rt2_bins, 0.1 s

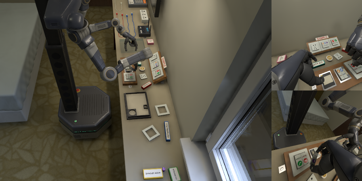R 423 -130 105, 0 0 -100, -63 78 0, 29, tips 16 17 124, 15 76 125, 6 45 63, -10 43 56, -22 42 51. L 430 52 126, 0 -53 -85, -100 0 0, 40, tips 15 -9 125, 15 -84 125, 6 -44 74, -10 -40 66, -21 -39 60. Base. Camera 255 -1356 1327, 11 63 -77, 99 -10 6

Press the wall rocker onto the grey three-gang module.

0 126 131 128 128 128 144 219 128 128 128 128 128 128 128 128 128 128 128 128 128 128 128 128 128 128 128 128 128 149 128 128 128 128 128 128 128 128 128 128 128 128 128 128 128 128 128 128
